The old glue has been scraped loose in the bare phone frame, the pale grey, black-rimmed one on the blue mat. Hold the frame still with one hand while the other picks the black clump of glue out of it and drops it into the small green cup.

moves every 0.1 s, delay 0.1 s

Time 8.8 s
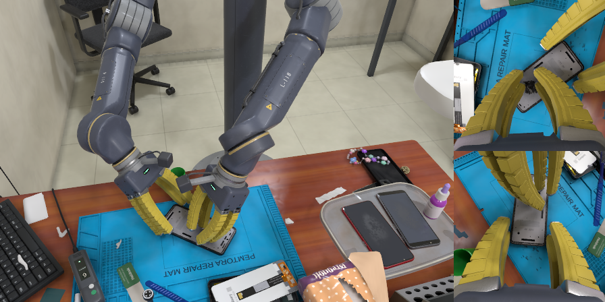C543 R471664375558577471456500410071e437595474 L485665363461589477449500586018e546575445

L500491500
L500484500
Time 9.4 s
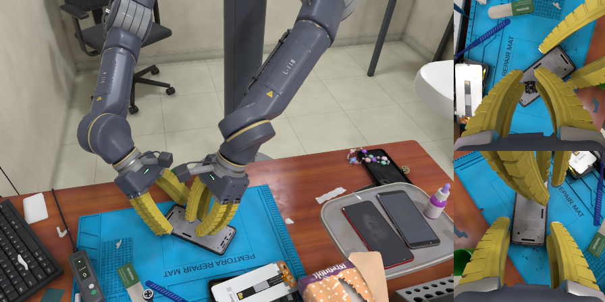C543 R471664375558577471456500410071e437595474 L485657363461589476448501586019e552566441

L500498500
hold
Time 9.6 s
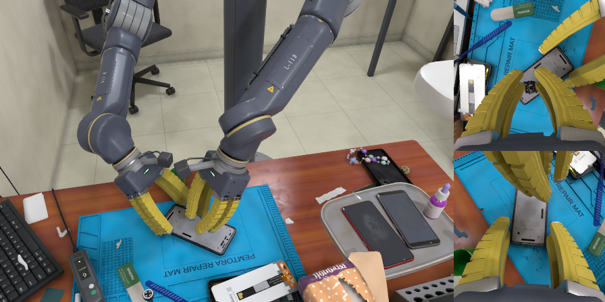C543 R471664375558577471456500410071e437595474 L485655363462589476448501586019e553564440

hold
hold
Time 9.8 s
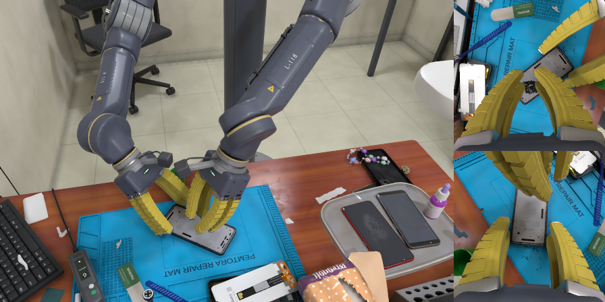C543 R471664375558577471456500410071e437595474 L485655363461589476448500586019e553564440

hold
L502498506497500505500e524493495
L505495514494500509500
